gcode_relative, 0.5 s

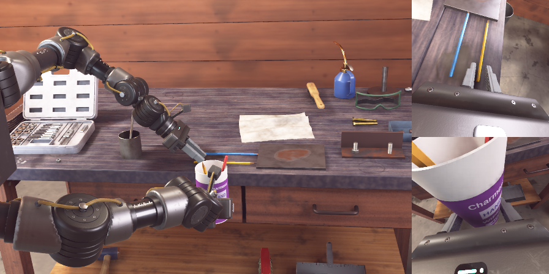R 587 249 865, -2 86 -50, 100 2 0, 76. L 501 570 842, 71 0 -71, 0 -100 0, 22. Camera 796 -956 1609, -16 90 -41, 99 15 -6

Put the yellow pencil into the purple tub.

T1 G91 G1 X0.0 Y0.0 Z0.0 A0.0 B0.0 C0.0 S69.8
T2 G91 G1 X0.7 Y-0.4 Z-6.6
